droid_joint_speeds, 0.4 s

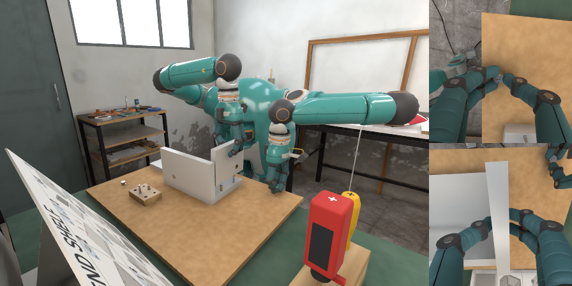R joints 133 22 -74 75 107 -96 1, 447 124 152, 0 0 -100, 14 99 0, 12, tips 0 -14 145, 12 14 146, -12 14 146. L joints 88 88 -55 132 -83 88 59, 385 254 32, 0 -1 -100, 99 -14 0, 4, tips 0 11 145, 12 -9 147, -12 -11 147. Torso joints 391. Base. Camera 1002 434 391, -80 -51 -32, -54 84 -3

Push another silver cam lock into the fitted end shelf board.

[0.00, 0.00, 0.00, 0.00, 0.00, 0.00, 0.00, 1.00, 0.000, 0.000, 0.000, 0.000, 0.000, 0.000, 0.000, 0.000, 0.000, 0.01, 0.00, 0.01, 0.00, 0.02, 0.01, 0.00, 1.00, 0.000, 0.000, 0.000, 0.000, 0.000, 0.000, 0.000, 0.003, -0.002, 0.000, 0.000, 0.000, 0.000]
